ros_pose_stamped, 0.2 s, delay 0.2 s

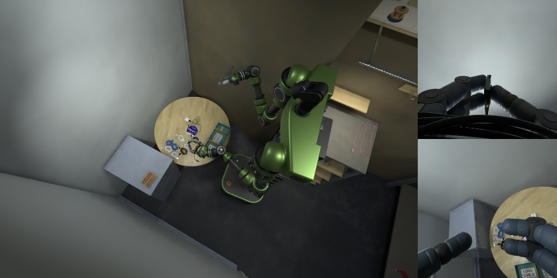R 493 -297 796, 79 21 -57, -16 -84 -53, 30, tips 0 -24 129, 12 23 131, -12 23 131. L 544 132 614, 98 -19 7, 21 94 -26, 1, tips 0 11 144, 12 -8 146, -12 -8 146. Base. Camera 245 548 1984, 13 -34 -93, -93 -38 1
right_pose: {position: {x: 0.4934, y: -0.2967, z: 0.7962}, orientation: {x: -0.866, y: 0.192, z: -0.410, w: 0.213}}
right_gripper: {position: 0.0299}
right_thumb: {thumb_x: 0.0000, thumb_y: -0.0241, thumb_z: 0.1295}
right_index: {index_x: 0.0115, index_y: 0.0227, index_z: 0.1307}
right_middle: {middle_x: -0.0115, middle_y: 0.0231, middle_z: 0.1308}
left_pose: {position: {x: 0.5442, y: 0.1316, z: 0.6141}, orientation: {x: -0.023, y: 0.682, z: -0.166, w: 0.712}}
left_gripper: {position: 0.0013}
left_thumb: {thumb_x: 0.0000, thumb_y: 0.0107, thumb_z: 0.1444}
left_index: {index_x: 0.0115, index_y: -0.0075, index_z: 0.1462}
left_middle: {middle_x: -0.0115, middle_y: -0.0080, middle_z: 0.1463}
base: {forward: 0.0000, left: 0.0000, turn_left: 0.000}

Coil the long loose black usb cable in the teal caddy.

right_pose: {position: {x: 0.4944, y: -0.2978, z: 0.7941}, orientation: {x: -0.866, y: 0.192, z: -0.409, w: 0.213}}
right_gripper: {position: 0.0301}
right_thumb: {thumb_x: 0.0000, thumb_y: -0.0237, thumb_z: 0.1300}
right_index: {index_x: 0.0115, index_y: 0.0225, index_z: 0.1306}
right_middle: {middle_x: -0.0115, middle_y: 0.0224, middle_z: 0.1303}
left_pose: {position: {x: 0.5450, y: 0.1304, z: 0.6121}, orientation: {x: -0.023, y: 0.682, z: -0.166, w: 0.711}}
left_gripper: {position: 0.0000}
left_thumb: {thumb_x: 0.0000, thumb_y: -0.0035, thumb_z: 0.1378}
left_index: {index_x: 0.0115, index_y: 0.0030, index_z: 0.1411}
left_middle: {middle_x: -0.0115, middle_y: 0.0044, middle_z: 0.1407}
